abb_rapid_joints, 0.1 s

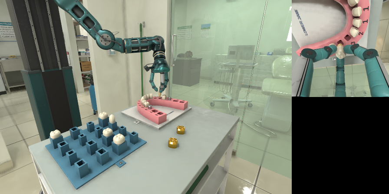R joints -48 33 59 -40 -93 -91, 451 309 97, 0 -1 -100, -73 69 -1, 18, tips 0 -17 153, 14 8 152, -15 9 153. Torso joints 825. Base. Camera 875 -359 321, -58 75 -32, 79 61 -2
MoveAbsJ [-48.3,33.4,59.4,-40.4,-93.4,-90.7], vmax, fine, tool0;
g_MoveTo 18.0;
Set_thumb [0.0,-17.4,152.5];
Set_index [14.4,8.3,152.2];
Set_middle [-15.4,8.9,152.5];
Set_torso [825.4];
Set_base [0.0,0.0,0.0];

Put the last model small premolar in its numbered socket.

MoveAbsJ [-48.4,33.5,58.9,-40.4,-93.1,-90.2], vmax, fine, tool0;
g_MoveTo 3.3;
Set_thumb [0.0,-3.5,146.0];
Set_index [-1.9,-1.3,142.9];
Set_middle [0.6,-2.1,142.5];
Set_base [-0.1,0.0,0.0];
